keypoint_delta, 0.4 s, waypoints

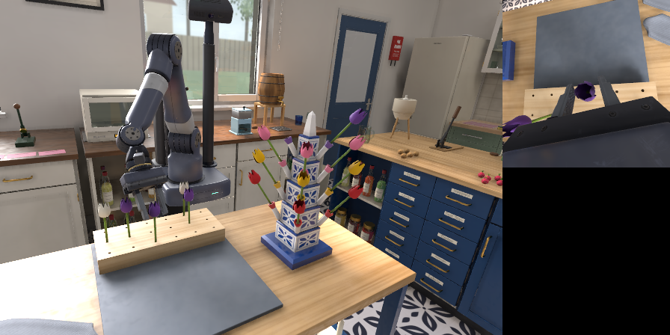R -242 404 723, 40 80 -45, -74 0 -67, 43. Base. Camera 553, 2 34 94, 100 -5 0

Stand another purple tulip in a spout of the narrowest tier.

R501500499489501491512501511 B500500500
